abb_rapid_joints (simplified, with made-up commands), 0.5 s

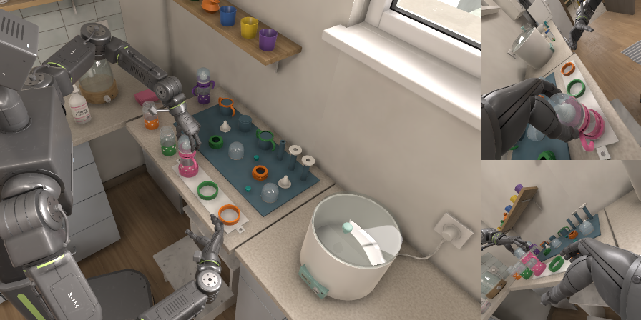R joints 13 45 -37 91 138 -46 -16, 436 -111 90, -34 93 -13, 94 35 0, 76, tips 13 -5 104, 18 84 106, 3 84 106, -10 84 102, -23 82 89. L joints 94 66 -111 116 92 -38 -12, 459 194 141, -3 0 -100, -53 85 2, 58, tips 14 -2 104, 20 -72 106, 4 -72 105, -8 -36 46, -18 -35 43. Torso joints 823. Base. Camera 315 -732 1028, 24 65 -72, 95 -30 5
T_ROB_R: MoveAbsJ [13.0,45.3,-36.5,91.4,138.4,-46.3,-16.1], v10, fine, tool0;
T_ROB_R: g_MoveTo 76.3;
T_ROB_R: Set_thumb [12.7,-5.2,104.4];
T_ROB_R: Set_index [17.7,83.7,105.6];
T_ROB_R: Set_middle [3.0,83.6,105.7];
T_ROB_R: Set_ring [-10.4,84.2,102.1];
T_ROB_R: Set_little [-22.8,82.2,88.7];
T_ROB_L: MoveAbsJ [93.8,65.8,-110.6,115.7,92.4,-38.5,-12.3], v10, fine, tool0;
T_ROB_L: g_MoveTo 57.7;
T_ROB_L: Set_thumb [14.3,-1.7,104.2];
T_ROB_L: Set_index [20.4,-72.2,105.6];
T_ROB_L: Set_middle [4.2,-71.8,105.4];
T_ROB_L: Set_ring [-8.1,-36.1,46.4];
T_ROB_L: Set_little [-18.4,-35.2,42.8];
Set_torso [823.2];
Set_base [0.0,0.0,0.0];

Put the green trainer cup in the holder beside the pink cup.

T_ROB_R: g_MoveTo 76.5;
T_ROB_R: Set_thumb [12.5,-5.9,104.6];
T_ROB_R: Set_index [17.6,84.0,105.4];
T_ROB_R: Set_middle [3.0,83.5,105.7];
T_ROB_R: Set_ring [-10.3,84.3,102.1];
T_ROB_R: Set_little [-23.1,83.4,88.7];
T_ROB_L: MoveAbsJ [99.9,67.7,-105.2,117.9,98.0,-47.4,-10.8], v150, fine, tool0;
T_ROB_L: g_MoveTo 80.6;
T_ROB_L: Set_thumb [13.2,7.7,104.2];
T_ROB_L: Set_index [20.4,-85.9,105.6];
T_ROB_L: Set_middle [5.2,-85.4,105.4];
T_ROB_L: Set_ring [-8.0,-34.6,53.1];
T_ROB_L: Set_little [-18.1,-33.5,47.2];
Set_base [0.0,-0.1,0.0];
